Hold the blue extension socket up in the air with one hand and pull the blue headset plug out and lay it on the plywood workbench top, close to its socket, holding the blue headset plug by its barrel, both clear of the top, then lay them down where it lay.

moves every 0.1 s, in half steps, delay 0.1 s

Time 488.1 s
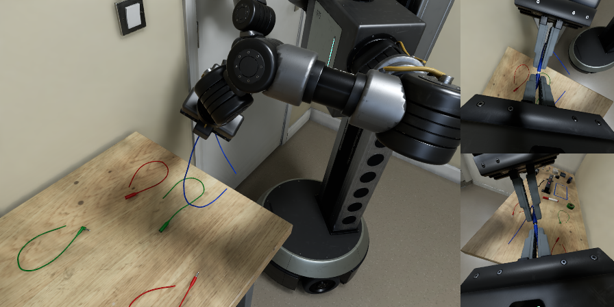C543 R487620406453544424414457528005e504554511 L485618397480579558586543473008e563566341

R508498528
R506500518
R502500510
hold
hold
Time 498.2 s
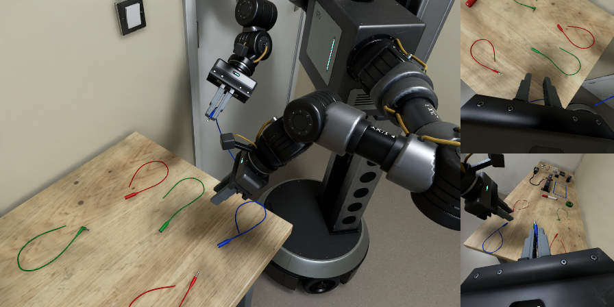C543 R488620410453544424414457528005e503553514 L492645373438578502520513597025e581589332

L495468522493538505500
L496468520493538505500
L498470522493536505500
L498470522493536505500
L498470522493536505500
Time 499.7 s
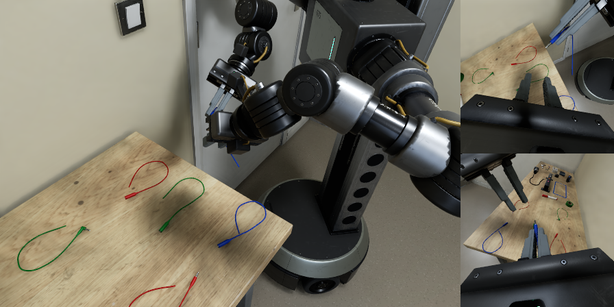C543 R488620410453545424414457528005e503553514 L491620390456575549590537524025e578581333

L499470520493536505500
L502472520492536504500
L502472520492538504500e472462515
L499472520493536505500
L501474521493534505500
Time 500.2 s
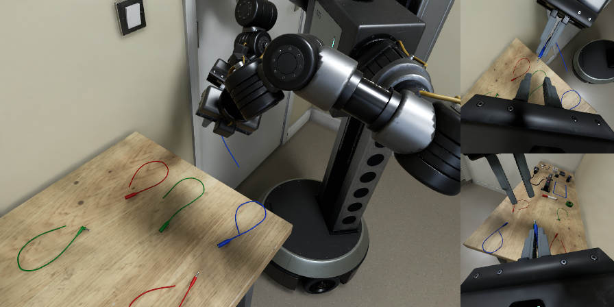C543 R488620410453544424414457528005e503553514 L491612395471577556590542490025e570573337

L501486527495528503500
L500496531496522502500
L500508534499514502500
L501518537499506502500
L502520533
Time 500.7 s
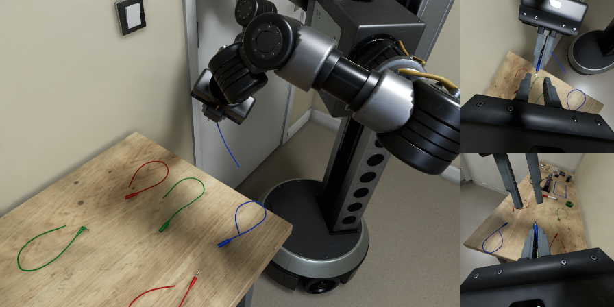C543 R488620410453544424414457528005e503553514 L490612404479579558586543473025e564569340

L500516526
L499510517
L499506507
hold
hold
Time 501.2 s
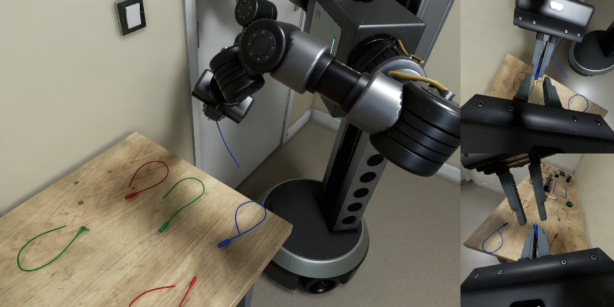C543 R488620410453544424414457528005e503553514 L490615407479579558586543473025e563570340

hold
L500504503
L498506506500502500494
L497510510
L497512510501500498492
L498512509
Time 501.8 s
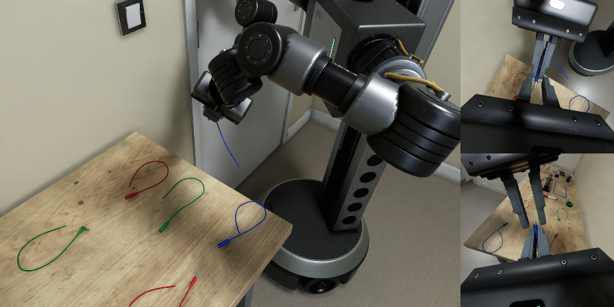C543 R488620410453544424414457528005e503553514 L490617409480578559586543472017e561571340

L498508506
L499504504
hold
hold
L500498500500500500483
hold
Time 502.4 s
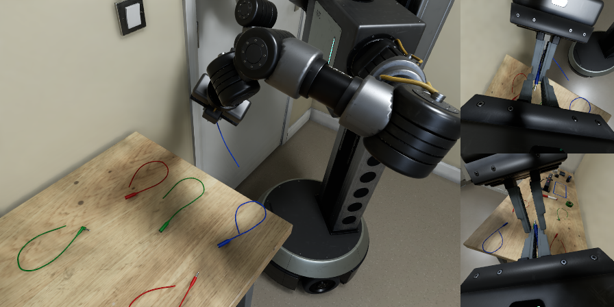C543 R488620410453544424414457528005e503553514 L489618410480578559586543473017e561571340

L500500500
hold
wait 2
R502500501500500500523
hold
hold
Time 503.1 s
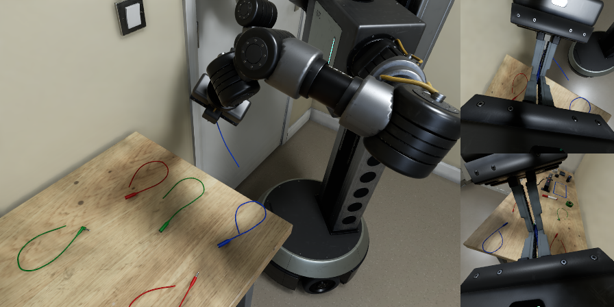C543 R488620410453545424414457528005e503553514 L489618410480578559586543473006e561571340

R500498500
hold
hold
R500498503 L501498498
R503496505 L499496494
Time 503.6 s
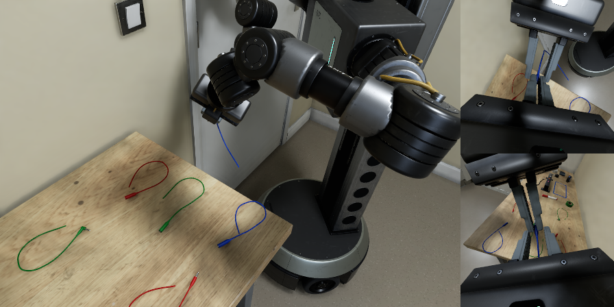C543 R488620410453545424414457528028e503553514 L489618410480578559586543473006e561571340

R508492512500500500506 L500492487
R512488517 L499490479500498500500
R515486520500500500510 L497488472501492498500
R515486520 L496490471503484497500
R512486517 L496492471504476495500
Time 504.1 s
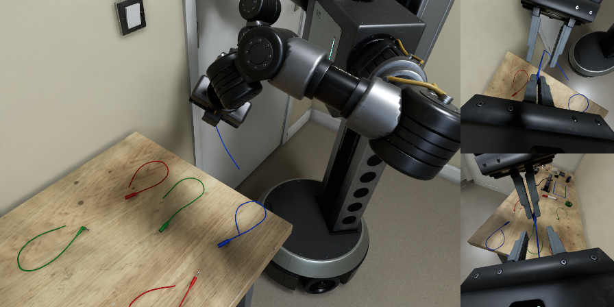C543 R491618414453545424414457527038e504550516 L489615404478578559587542476006e563571340

R508490512 L495496472504470495500
R506496508 L493500474504464495500e527510489
L493500474507462495500e530510489
R499500502500500500503 L495500472507464495500
R500500500 L495500472507464495500
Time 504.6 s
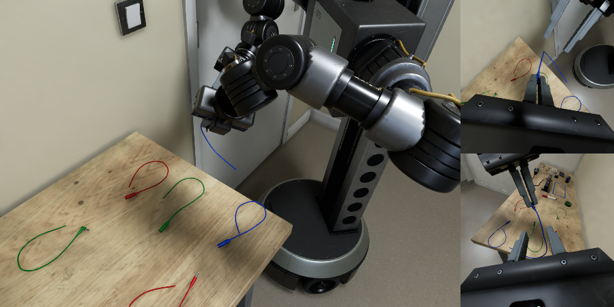C543 R493616417453545424414457527038e504548518 L487615397464576554592539507006e569574337

L496502473508462494500
L496500473508462494500
L495500472505464494500
L496502473505464494500
L496502473507462495500
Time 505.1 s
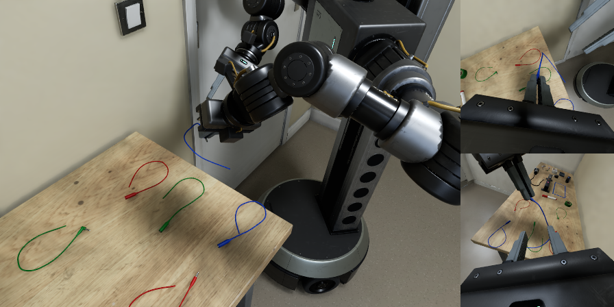C543 R493616417453545424414457527041e504548518 L486615389452576544586532540006e575578335

L496500471507462495500
L496500471505464494500
L497502472506464492500
L497502472508462494500
L497502472507462495500
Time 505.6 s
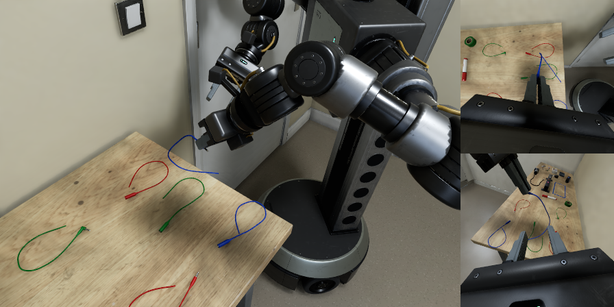C543 R493616417453545424414457527041e504548518 L485616380442576529566523572006e578580334

L497500472505464494500e504488501
L497500472505464494500
L499500470505462494500
L499502470505462494500
L497502472507464495500
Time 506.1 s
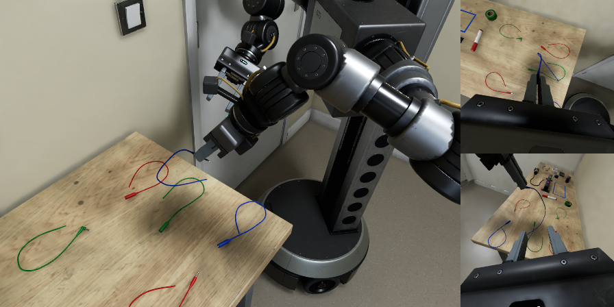C543 R493616417453545424414457527041e504548518 L485616373439578514541516590006e578578334

L497502472507464495500
L499502470505462494500e489480507
L500502472506462492500e490472509
L500500472506464492500e491468511
L501500470505464494500e493466512
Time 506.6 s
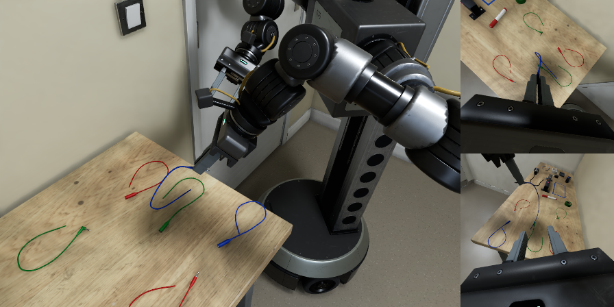C543 R493616417453545424414457527041e504548518 L484617364442582497505507600006e575572336

L500502472505462494500e488472511
L500502472507462495500e483478512
L502504473507464495500e483480512
L502504473505464494500e486472514
L502512476505468494500e486474514
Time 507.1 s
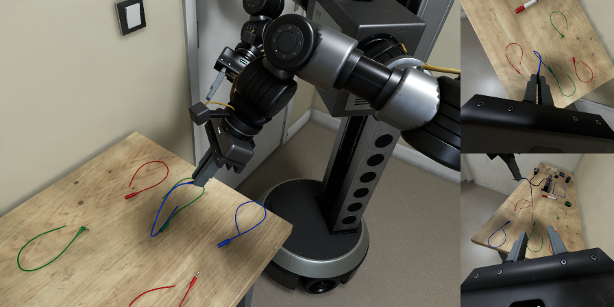C543 R493616417453545424414457527041e504548518 L485618357449585484474502596006e572567339

L501524480504474495500
L502544486503480497500
L500564490501488498500
L501580496
L501588498
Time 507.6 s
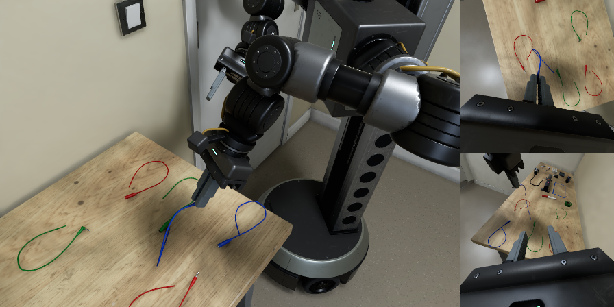C543 R493616417453545424414457527041e504548518 L485629352456587478456501590006e568566340

L500588500502500501500
L500590500
L502590501500500500500
L502590501e489552491
L502584501e493562489
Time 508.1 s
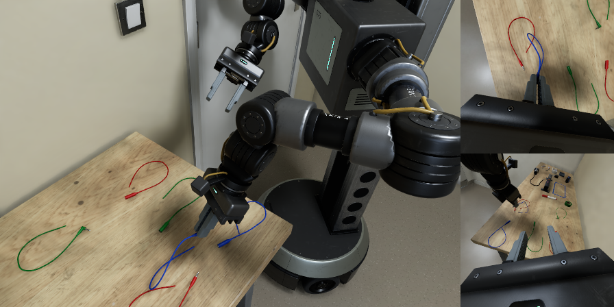C543 R493616417453545424414457527041e504548518 L485654352456587477456501590006e566578337

L500576500
L500562500
L502548501
L502530501
L500516500
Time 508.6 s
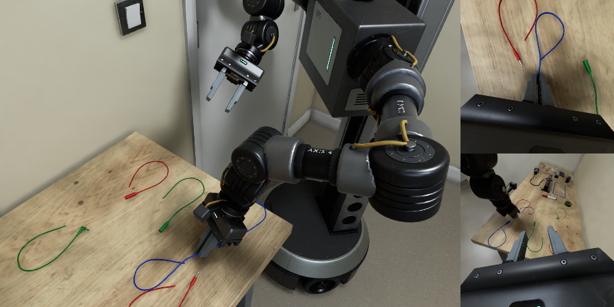C543 R493616417453545424414457527041e504548518 L485671352456587478456501590006e563589336

L500508500
hold
hold
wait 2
L502498501500500500516
hold
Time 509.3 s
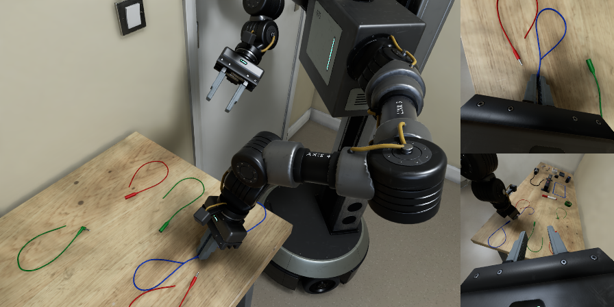C543 R493616417453545424414457527041e504548518 L485673352456587478456501590010e563590335

hold
L499500502
L499496502
L500490500
L504476501
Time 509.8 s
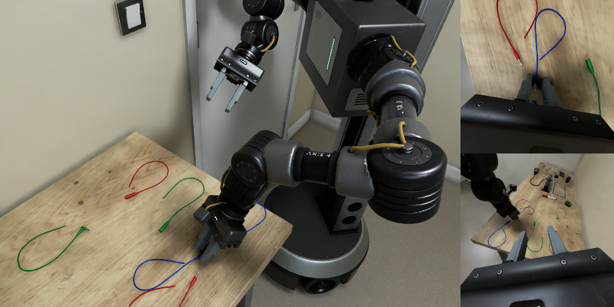C543 R493616417453545424414457527041e504548518 L485672352456587478456501590022e563590336

L507462504500500500503
L512448507500500500507
L519436511
L530428514500500500507
L537422518e523466501
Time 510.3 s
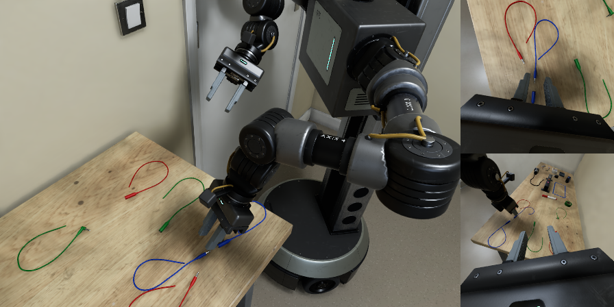C543 R493616417453545424414457527041e504548518 L489657355455587478456500590034e568585335

L539426519501500498504
L537432518e520464504
L530448514498498499500e515464504
L519464511e509470505
L511480506e505480504
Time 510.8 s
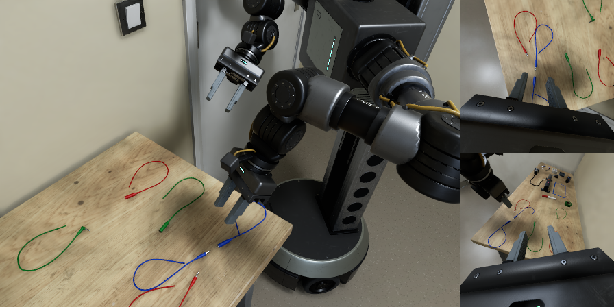C543 R493616417453545424414457527041e504548518 L498641359455587478455500589038e573577335

hold
L500498500501500498503
hold
hold
L502500501
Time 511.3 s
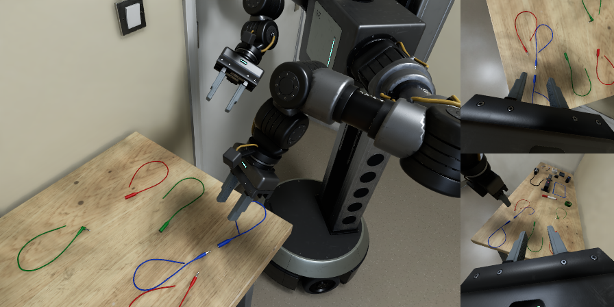C543 R493616417453545424414457527041e504548518 L498640359456587478455500589041e573575336

hold
hold
hold
hold
hold
hold
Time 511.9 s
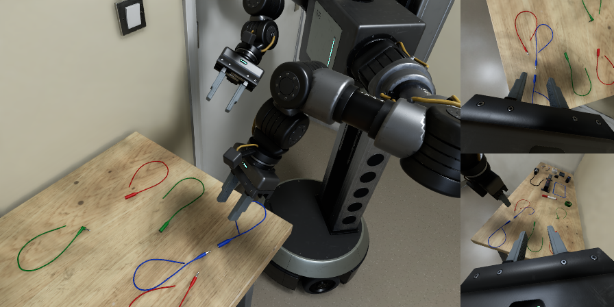C543 R493616417453545424414457527041e504548518 L498640359456587478455500589041e573575336

hold
hold
hold
hold
hold
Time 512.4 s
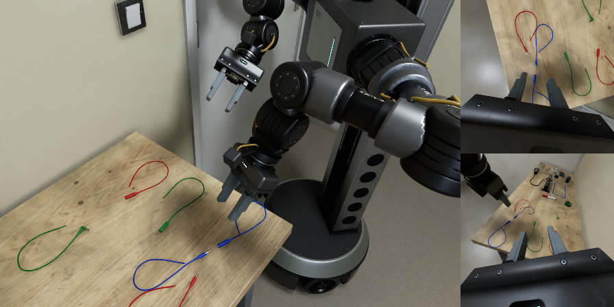C543 R493616417453545424414457527041e504548518 L498640359456587478455500589041e573575336

done
